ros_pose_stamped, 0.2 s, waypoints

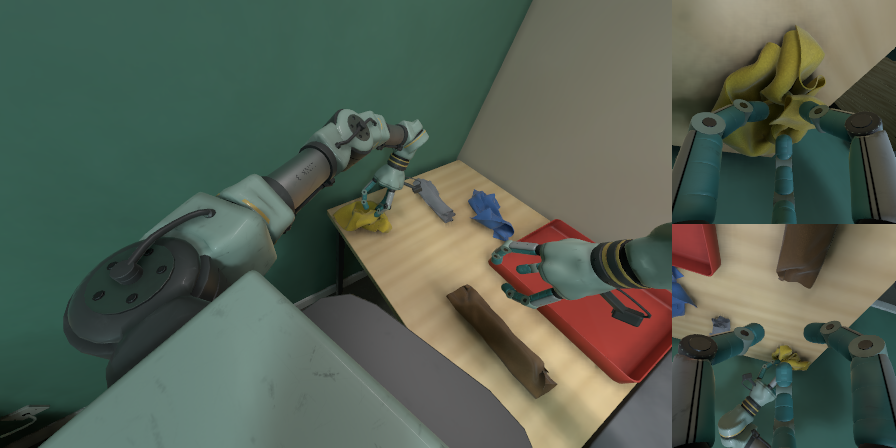R 464 -83 190, 22 36 -91, -79 61 4, 44, tips 0 -30 147, 26 15 147, -26 15 147. L 557 277 53, -46 7 -89, -56 -80 23, 34, tips 0 25 147, 21 -13 147, -22 -13 147. Base. Camera 86 49 591, 49 41 -77, 64 -77 0
right_pose: {position: {x: 0.4636, y: -0.0829, z: 0.1904}, orientation: {x: -0.428, y: 0.877, z: 0.114, w: 0.184}}
right_gripper: {position: 0.0439}
right_thumb: {thumb_x: 0.0000, thumb_y: -0.0297, thumb_z: 0.1469}
right_index: {index_x: 0.0260, index_y: 0.0149, index_z: 0.1465}
right_middle: {middle_x: -0.0262, middle_y: 0.0151, middle_z: 0.1466}
left_pose: {position: {x: 0.5566, y: 0.2769, z: 0.0530}, orientation: {x: 0.919, y: -0.314, z: -0.234, w: 0.044}}
left_gripper: {position: 0.0342}
left_thumb: {thumb_x: 0.0000, thumb_y: 0.0251, thumb_z: 0.1471}
left_index: {index_x: 0.0215, index_y: -0.0127, index_z: 0.1468}
left_middle: {middle_x: -0.0217, middle_y: -0.0127, middle_z: 0.1465}
base: {forward: 0.0000, left: 0.0000, turn_left: 0.000}

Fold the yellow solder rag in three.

right_pose: {position: {x: 0.4636, y: -0.0824, z: 0.1903}, orientation: {x: -0.424, y: 0.879, z: 0.118, w: 0.182}}
right_gripper: {position: 0.0438}
right_thumb: {thumb_x: 0.0000, thumb_y: -0.0298, thumb_z: 0.1469}
right_index: {index_x: 0.0258, index_y: 0.0147, index_z: 0.1465}
right_middle: {middle_x: -0.0264, middle_y: 0.0151, middle_z: 0.1465}
left_pose: {position: {x: 0.5555, y: 0.2774, z: 0.0444}, orientation: {x: 0.919, y: -0.316, z: -0.234, w: 0.044}}
left_gripper: {position: 0.0345}
left_thumb: {thumb_x: 0.0000, thumb_y: 0.0252, thumb_z: 0.1470}
left_index: {index_x: 0.0221, index_y: -0.0126, index_z: 0.1467}
left_middle: {middle_x: -0.0218, middle_y: -0.0127, middle_z: 0.1465}
